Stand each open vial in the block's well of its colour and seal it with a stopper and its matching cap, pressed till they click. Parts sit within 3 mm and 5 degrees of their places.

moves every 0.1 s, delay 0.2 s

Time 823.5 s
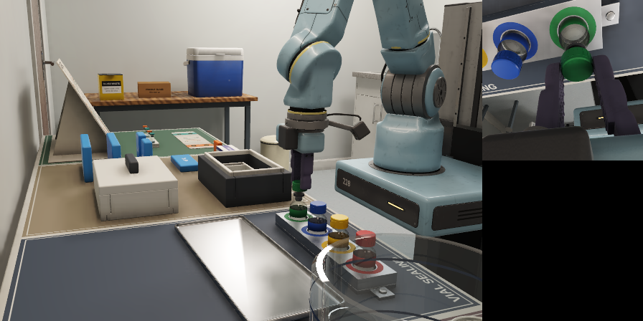C514 R527556441500600500465500594024e556438475

R499506499
R500507500
R500509501
R500512500
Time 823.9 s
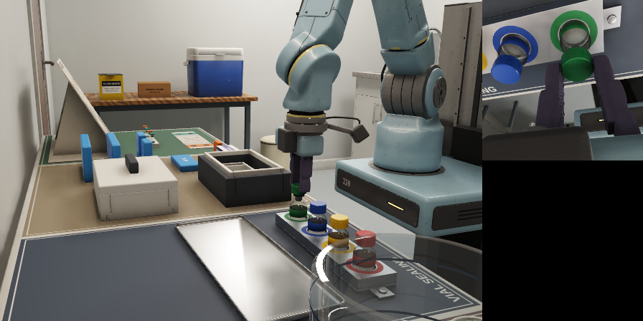C514 R526558441500600500465500594024e555438474

R500512500
R500512500
R500513500
hold
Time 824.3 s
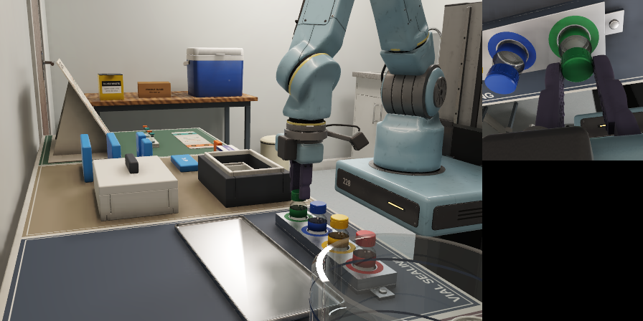C514 R526561441500600500465500594025e554440472

hold
hold
R500505500
R500502500
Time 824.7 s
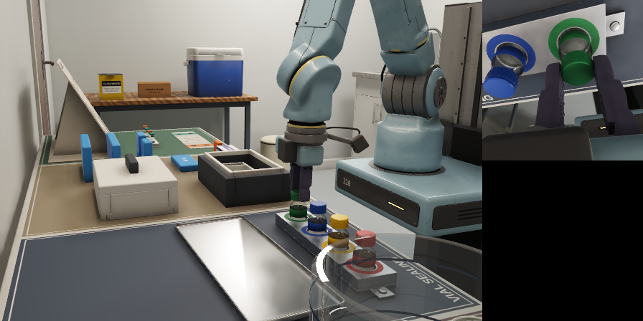C514 R526562441499600500465500594025e554441471

R500501500
R500500500500500500510
hold
hold
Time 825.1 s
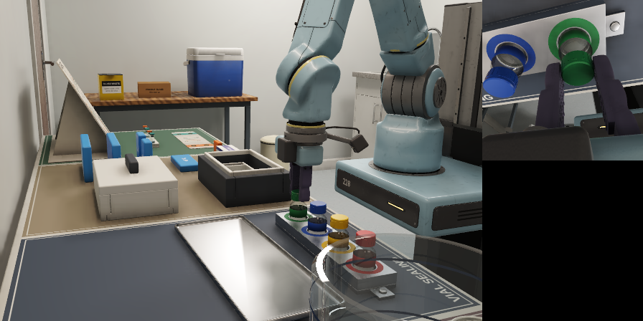C514 R526562441500600500465500594028e554440472

hold
hold
hold
R501492498
R501482497
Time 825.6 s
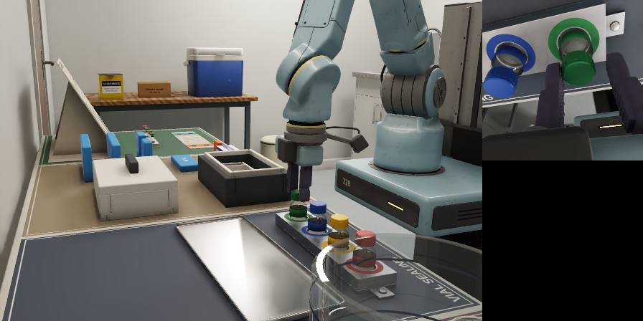C514 R526562441500600500465500594035e554440472

R501472498
R500466498
R500463499
R500464499
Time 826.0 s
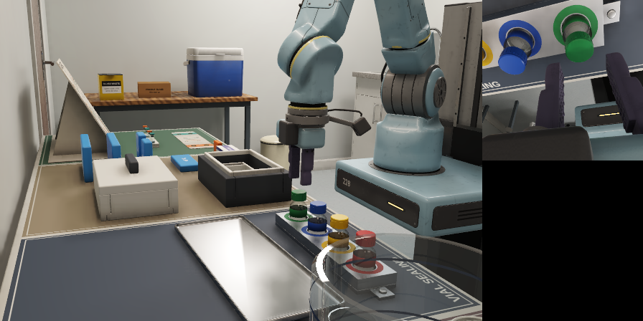C514 R527552440500600500465500594035e557437475

R500471500
R500480500
R500490500
hold
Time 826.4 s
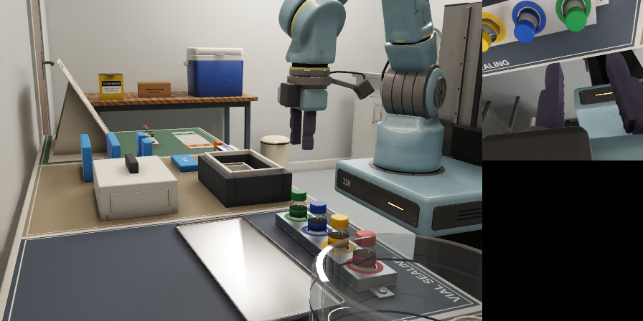C514 R527538440499600500465500594035e565431483

hold
hold
hold
hold
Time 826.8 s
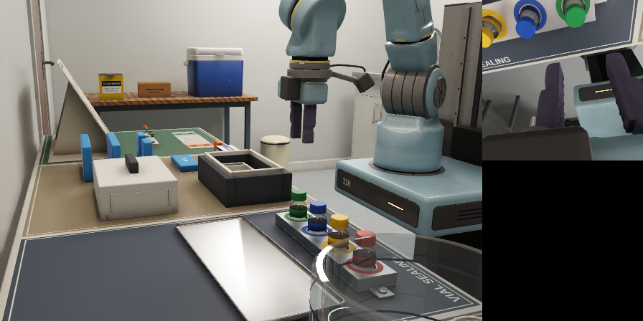C514 R527537440500600500465500594035e566430485

hold
hold
hold
hold
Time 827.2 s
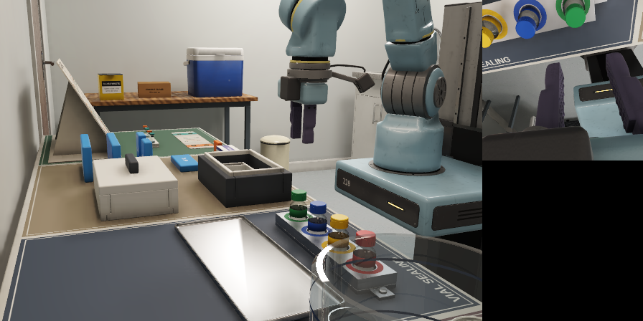C514 R527537440500600500465500594035e566430485

hold
hold
hold
hold
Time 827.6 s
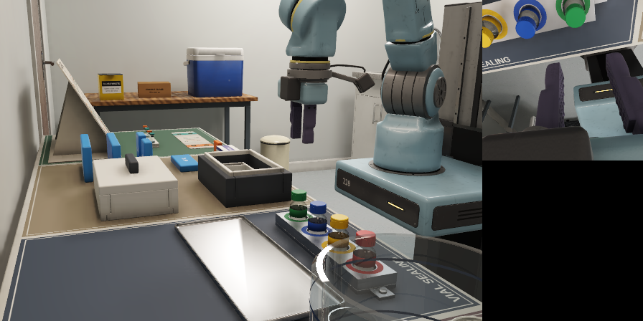C514 R527537440500600500465500594035e566430485

done
